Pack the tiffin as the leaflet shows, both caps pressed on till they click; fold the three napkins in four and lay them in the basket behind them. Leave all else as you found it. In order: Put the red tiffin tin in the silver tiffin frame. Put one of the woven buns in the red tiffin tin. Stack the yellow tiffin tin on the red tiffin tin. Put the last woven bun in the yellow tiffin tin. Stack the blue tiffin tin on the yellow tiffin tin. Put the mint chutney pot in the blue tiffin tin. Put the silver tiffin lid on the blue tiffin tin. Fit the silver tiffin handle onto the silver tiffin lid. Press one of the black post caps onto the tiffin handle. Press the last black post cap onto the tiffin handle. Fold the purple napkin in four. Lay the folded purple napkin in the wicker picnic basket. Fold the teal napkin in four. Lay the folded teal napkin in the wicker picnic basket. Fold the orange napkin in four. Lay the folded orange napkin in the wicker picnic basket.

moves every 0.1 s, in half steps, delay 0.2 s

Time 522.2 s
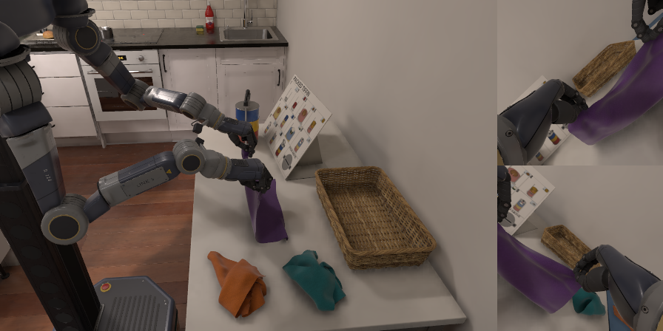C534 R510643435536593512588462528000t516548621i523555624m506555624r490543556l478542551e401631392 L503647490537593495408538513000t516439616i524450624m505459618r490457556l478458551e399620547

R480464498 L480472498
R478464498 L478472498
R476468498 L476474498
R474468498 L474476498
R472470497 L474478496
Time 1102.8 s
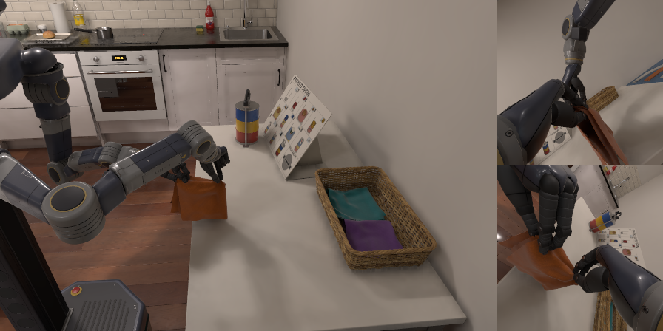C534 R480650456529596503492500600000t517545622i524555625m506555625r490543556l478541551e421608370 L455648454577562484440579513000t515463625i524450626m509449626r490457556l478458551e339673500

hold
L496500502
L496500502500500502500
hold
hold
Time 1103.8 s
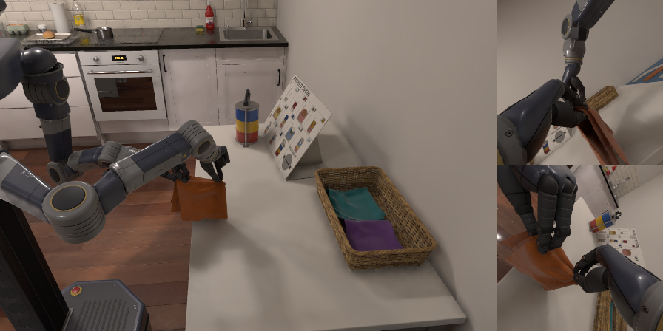C534 R480650456529596503492500600000t517545622i524555625m506555625r490543556l478541551e421608371 L455648454576562483439578513000t515463625i524450626m509449626r490457556l478458551e339673500

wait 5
R498500498 L496502498
R499502494 L497504494498500498500
R499506492500500498500 L499508492496500498500
R497510494 L499514494494500500500
R496516504496500500500 L496520506490500499500
R497522518494500500500 L494524520484500497500
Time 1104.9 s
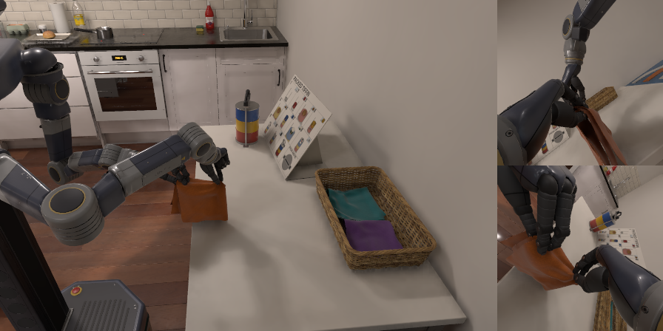C534 R480651455529596503492500600000t517545622i524555625m506555625r490543556l478541551e420609370 L455650452577561482440579511000t515463625i524450626m509449626r490457556l478458551e339673501

R496520528494500500500 L496522530480500496500e517494586
R495516532494500500500 L495518534480500498500
R495512532494500498500 L495516534480500498500
R495510532494500498500e511490531 L493514532480500498500
R495510532494500498500e511486531 L493514532480500498500
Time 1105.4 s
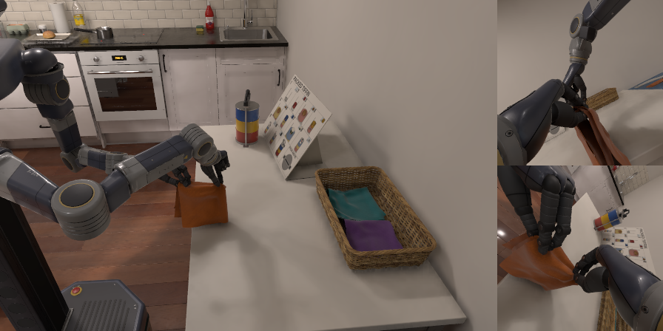C534 R479656460529596498491505600000t517545622i524555625m506555625r490543556l478541551e422609374 L454655458578556473441581499000t515463625i524450626m509449626r490457556l478458551e342672519

R493512532494500500500e511496535 L495514532480500498500
R496514530494500500500e509500535 L496518530480500498500e495486538
R496516530494500500500 L496520528478500498500e502482544
R496518528494500500500 L496520528476500496500e503484538
R494520526494500498500 L496522528476498496500e502486530
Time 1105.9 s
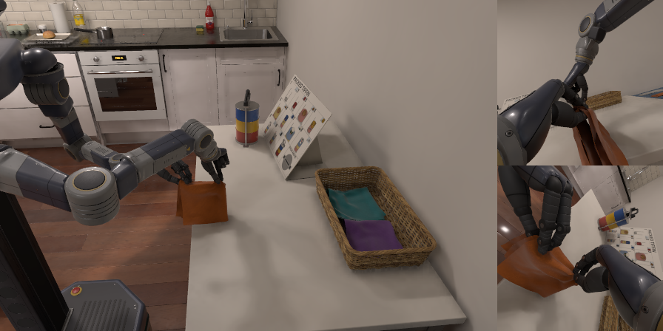C534 R479660469530595492492511599000t517545622i524555625m506555625r490543556l478541551e425608382 L454660467579549463443581484000t515463625i524450626m509449626r490457556l478458551e340668531

R494520524494500498500 L496524526478498498500
R494522524494500500500 L494524522478500498500
R496524524492500499500 L496526524478500498500
R496524524492500499500 L496526524478500496500
R496522524494500500500 L496524524476500496500
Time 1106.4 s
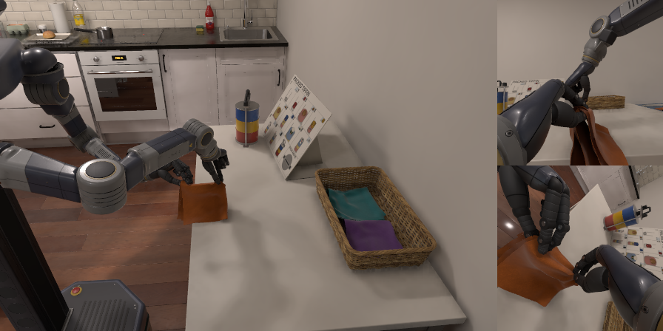C534 R478666475531594487492517598000t517545622i524555625m506555625r490543556l478541551e426608391 L453666474581538455445577467000t515463625i524450626m509449626r490457556l478458551e341664541

R496522524494500498500 L496524524476500498500
R496522524494500498500 L496526524478498498500
R494520524494500500500 L494526524478498498500
R494520524492500499500 L494524522478500498500e500502498
R496522524492500499500 L496524522478500498500e500504494
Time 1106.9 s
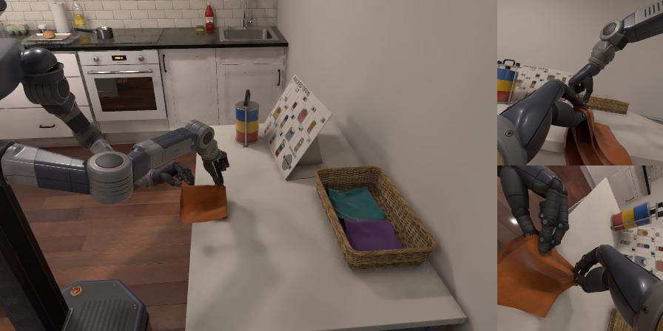C534 R477672482531593480492523597000t517545622i524555625m506555625r490543556l478541551e426609401 L452673480582525449448569451000t515463625i524450626m509449626r490457556l478458551e343661545

R496524524494500500500 L496526524478498496500
R496524522494500498500 L496526522478498496500
R496522522494500498500 L496526522478500498500
R494520522494500500500 L496524522480500498500
R495518518494500500500 L497520518482498499500
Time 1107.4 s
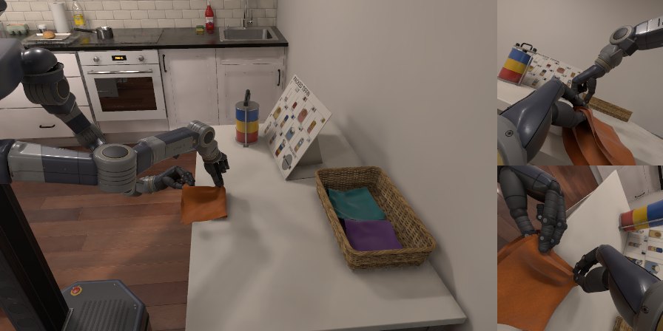C534 R477679489532591474492530595000t517545622i524555625m506555625r490543556l478541551e425611412 L452679487583512445450559437000t515463625i524450626m509448626r490457556l478458551e344661545

R497514514 L497516514486498499500
R497508508498500498500 L497512508490500499500
R498504504 L498506502
L498502500498500500500
hold
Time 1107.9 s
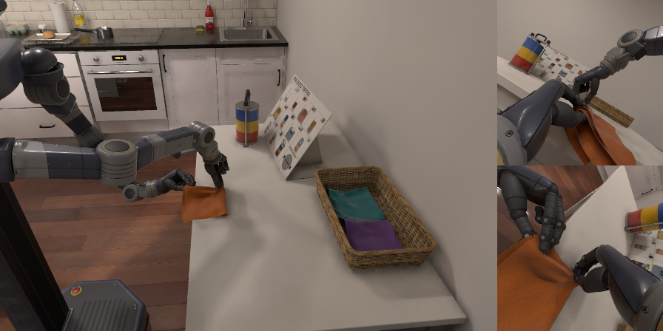C534 R476683493532590470492534594000t517545622i524555625m506555625r490543556l478541551e423613421 L451684491583503444450550429000t515463625i524451625m509448626r490457556l478458551e345662544

R498498498 L498498498
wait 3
R498498496 L498498498
R499498494 L500496496
hold
hold
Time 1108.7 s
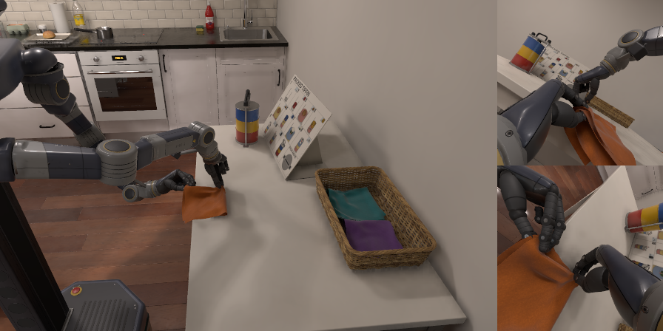C534 R477683493532590470492534594000t517545622i524555625m506555625r490543556l478541551e422613422 L451684491583503444450550429000t515463625i524450625m509448626r490457556l478458551e345662543

hold
R496496496 L498496496502500500500
R497492494500498500500 L499492494506500499500
R499484488502498500500 L499486488510500499500
R499480484504498502500e508488479 L499480482514502501500
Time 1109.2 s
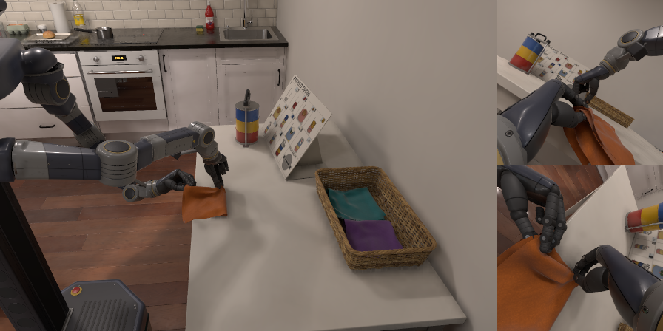C534 R477683492532590470492534594000t517545622i524555625m506555625r490543556l478541551e423613421 L452683491583503444450550429000t515463625i524451625m509448626r490457556l478458551e345662543

R500474476506498502500 L500474478520502502500
R500468474508498501500 L500468474524502500500
R502466472508498501500 L502466472524504500500
R500466472508498503500 L502466470526504500500
R500468472508496503500 L502466470526502502500
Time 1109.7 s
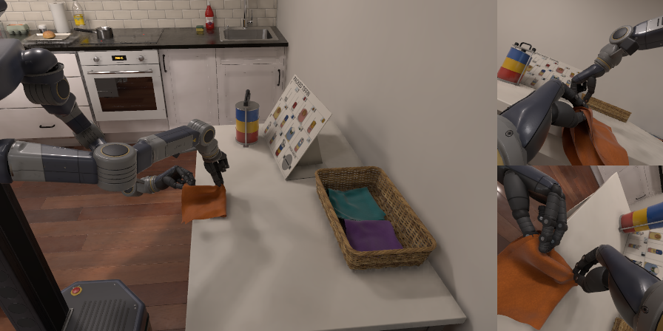C534 R477677488532591475490529595000t517545622i524555625m506555625r490543556l478541551e425610413 L452677485582513444449561440000t515463625i524451625m509448626r490457556l478458551e344661545

R502468472508496501500 L504466470524502502500
R504468472508498501500 L504464470524502500500
R504468472506498502500 L504466472524502502500
R504468472506496502500e500486470 L504466472524502504500
R504466472508496501500e501488468 L504466470524500504500
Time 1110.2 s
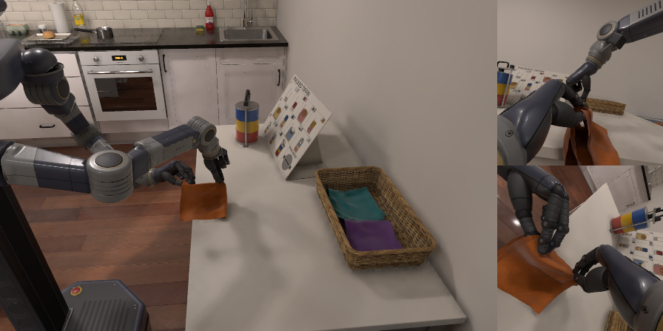C534 R478669481532593482487523597000t517545622i524555625m506555625r490543556l478541551e427609401 L454670478581526447447572455000t515463625i524451625m509448626r490457556l478458551e343662544

R504468472508498501500 L504466470524500502500
R506468472508498501500 L504466470524502502500
R506468472508498501500 L504466470526502504500e498520458
R504470472506498502500 L506466470524500504500e507518462
R504472472506496502500 L505470466524500502500
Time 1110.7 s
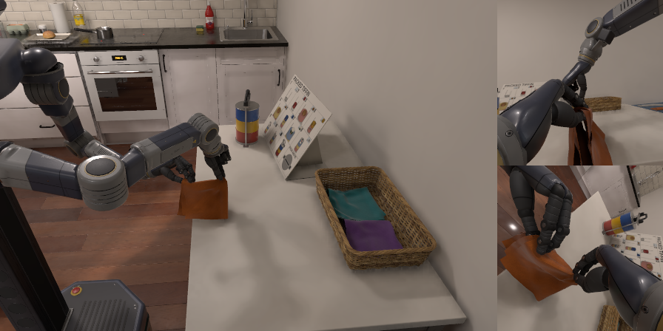C534 R480660474531595491484515598000t517545622i524555625m506555625r490543556l478541551e426607392 L456661470579541454444579475000t515463625i524451625m509448626r490457556l478458551e339666535

R506474470508496501500 L505472466524500502500
R507476468508498501500 L507472466524502502500
R507478468506498502500 L507476464522502502500
R507480468506496502500 L505480464520500502500
R507480466506496500500 L505482464520500504500
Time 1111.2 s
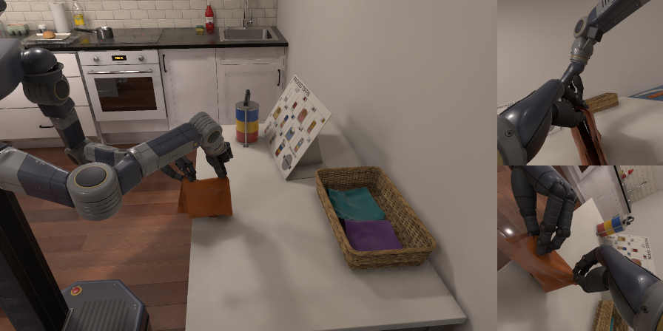C534 R482653466530595498481508598000t517545622i524555625m506555625r490543556l478541551e425606385 L458653461577553464441581493000t515463625i524451625m509448626r490457556l478458551e344670526

R507482464504498500500e494496477 L505482462520500504500
R507484466504498500500e496494482 L507480462518500501500e572486506
R506486470504498502500e495498486 L507484466516500501500e562488501
R504490476504498502500 L504488472512500501500e548490496
R501492484 L501492482508500501500
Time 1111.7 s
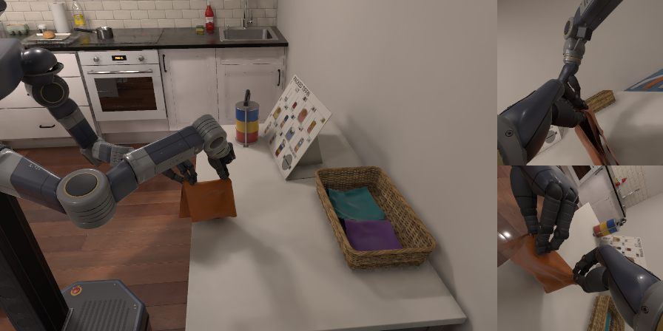C534 R484648458529596503479504598000t517545622i524555625m506555625r490543556l478541551e424606379 L460649453575560473439579506000t515463625i524451625m509448626r490457556l478458551e358669525

R499494492 L499494490
L498496496502500500500
R498498500
hold
hold
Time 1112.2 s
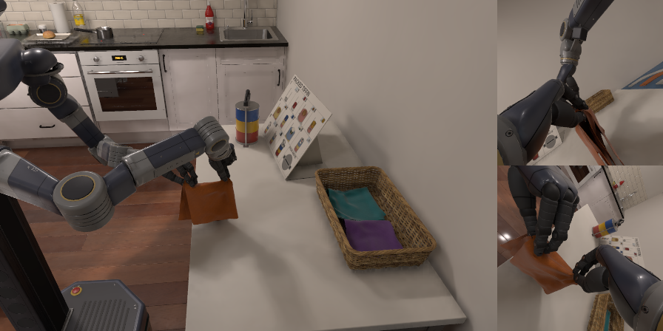C534 R485647454528596505478502597000t517545622i524555625m506555625r490543556l478541551e423606377 L461647448575562477438578511000t515463625i524450625m509448626r490457556l478458551e367667524

hold
hold
L496498502
R496500504 L496500504
hold
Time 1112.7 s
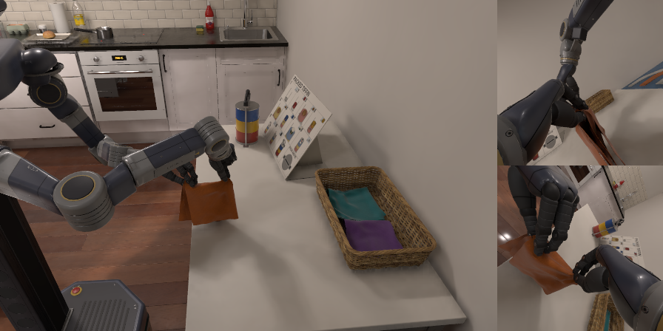C534 R486647454528596505478502597000t517545622i524555625m506555625r490543556l478541551e423606377 L461647448575562477438578511000t515463625i524450625m509448626r490457556l478458551e367667524

hold
R498498500 L498498500
hold
hold
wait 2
R498498500502498498500 L498500500498500498500
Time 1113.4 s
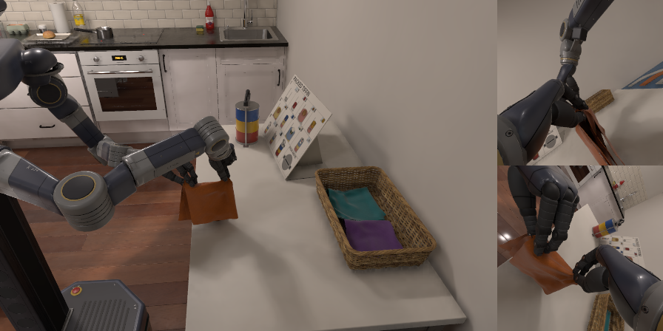C534 R485647454528596505478502597000t517545622i524555625m506555625r490543556l478541551e423606377 L461648449575562477438578511000t515463625i524450625m509448626r490457556l478458551e366667524

L498500500494500498500
L498500502490498497500
R498500500 L498500502486496495500
R500500500502498500500 L500502502481496492500
L500504502477496492500
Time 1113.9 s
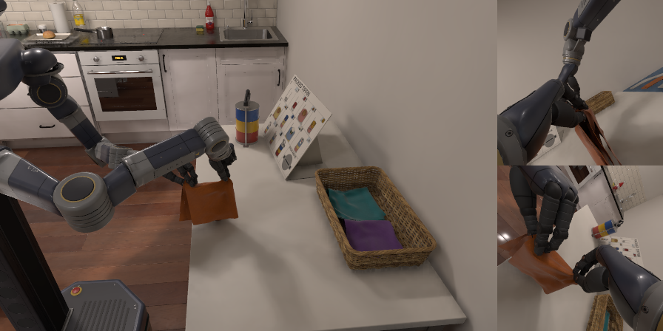C534 R486647454529596506477501597000t517545622i524555625m506555625r490543556l478541551e423607376 L461648449576560475440580506000t515463625i524450625m509448626r490457556l478458551e364668523

R500500500502498500500 L500504502475494492500
R500500500504498500500 L498504502475494492500
R498500498504498500500 L498504502475496492500
R498498498502498500500 L498506502473496492500
R500500500502498500500 L500506502473496490500
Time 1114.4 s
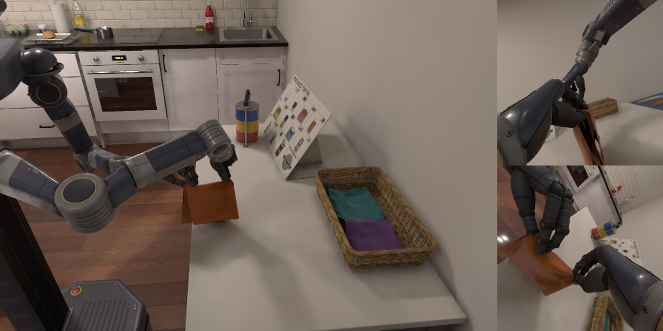C534 R486647454528596509475498597000t517545622i524555625m506555625r490543556l478541551e423608377 L462648449581547467446583485000t515463625i524450625m509448626r490457556l478458551e355671517

R500500500502498500500 L498504502473498490500
R500502500502496500500 L498504504473500492500
R498502500502496500500 L498504504475500492500
R498500500502498500500 L500504502475498490500
R498500500502498500500 L500504502473498490500
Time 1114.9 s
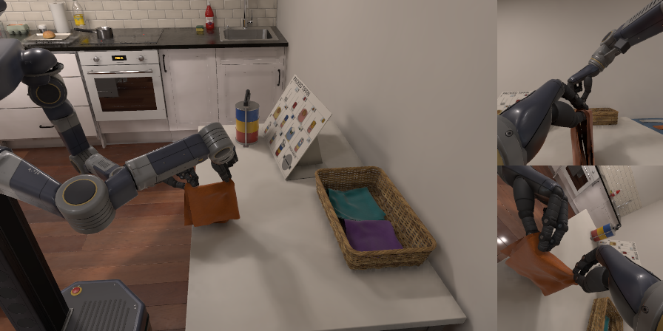C534 R487648454528595512472496596000t517545622i524555625m506555625r490543556l478541551e423609377 L462649449585531458453580464000t515463625i524450625m509448626r490457556l478458551e352672514

R498502500 L498504502477500492500
R498502500502498500500 L498502502482500495500
L498500500488500497500
L498500502494500498500
hold
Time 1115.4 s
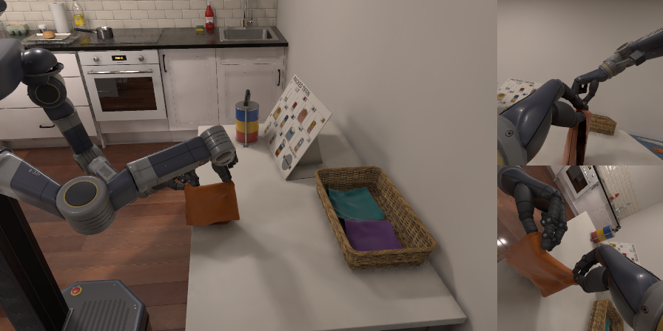C534 R487648454527595514471494595000t517545622i524555625m506555625r490543556l478541551e423610378 L462650449587516454459574447000t515463625i524450625m509448626r490457556l478458551e355672515

L496500502498500500500
Le507498507
L498498500
hold
hold
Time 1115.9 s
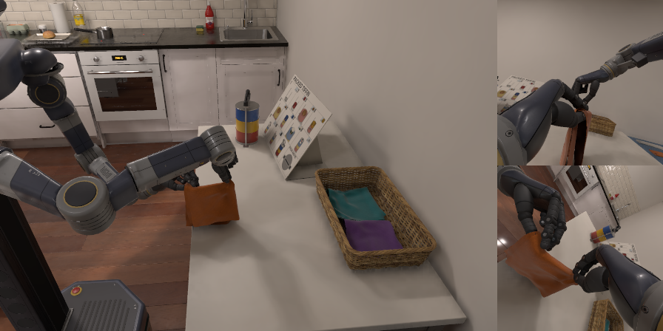C534 R487648454527595514471495595000t517545622i524555625m506555625r490543556l478541551e423610378 L462650449587514454459573446000t515463625i524450625m509448626r490457556l478458551e356671516

hold
hold
hold
hold
hold
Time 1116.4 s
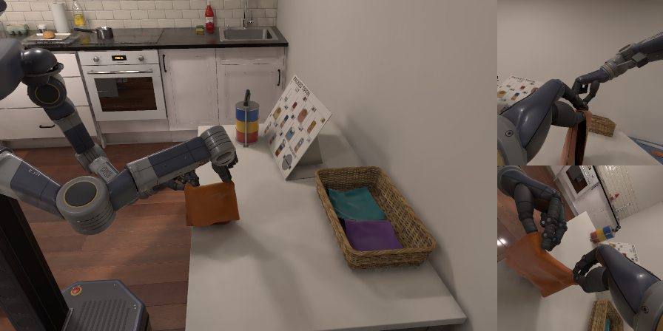C534 R487648454527595514471495595000t517545622i524555625m506555625r490543556l478541551e423610378 L462650449587514454459574446000t515463625i524450625m509448626r490457556l478458551e357671516

hold
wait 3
R498500502 L496502504
R496504506 L496504506
R495508510498500500500 L495508510
R493512513496502500500 L495512514498500500500
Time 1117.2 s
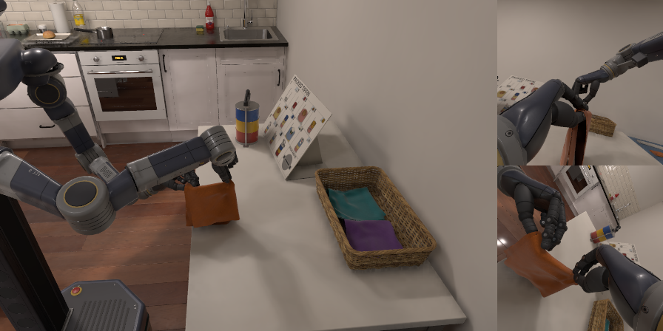C534 R487648454527595514471495595000t517545622i524555625m506555625r490543556l478541551e423610378 L462650449588514454459574446000t515463625i524450625m509448626r490457556l478458551e356671516

R492516519494502500500 L492518519496500498500
R490518525494500500500 L490520523496500498500
R490518529494500498500 L490518527494500498500
R488516529492502497500e506494519 L490516527494500498500e469502491
R488516529492502497500e506492521 L490516527494498498500e480500502
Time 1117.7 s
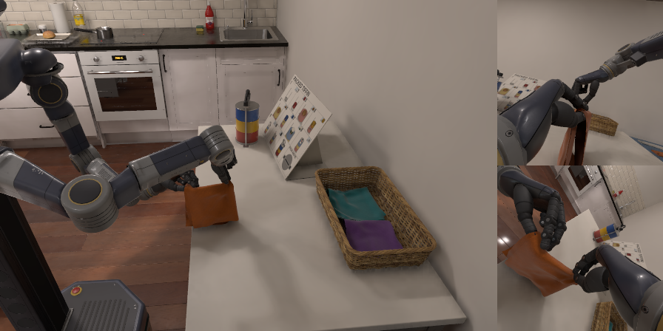C534 R486653458527596510471498596000t517545622i524555625m506555625r490543556l478541551e424611381 L461654453588513454460573444000t515463625i524450625m509448626r490457556l478458551e350672515

R489516531494500498500 L488516527494498498500e491498515
R490518529494500498500 L488518529494500498500e500496528
R488518529492500497500 L490520527494500498500e505494533
R488518527492500497500 L490520525494500498500
R490520527494502498500 L488520523494500498500
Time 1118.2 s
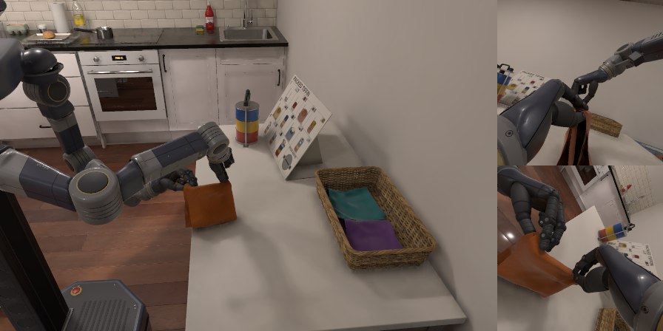C534 R483658466529596504472505596000t517545622i524555625m506555625r490543556l478541551e425610386 L459659460588508454462570440000t515463625i524450625m509448626r490457556l478458551e345672517

R490522523494502498500 L488520525496498498500
R488522523494500498500 L490520523496498498500
R490522525494500498500 L490520523494500498500
R490522525494500498500 L490522523494500500500
R490522525492500497500 L490522523494498500500
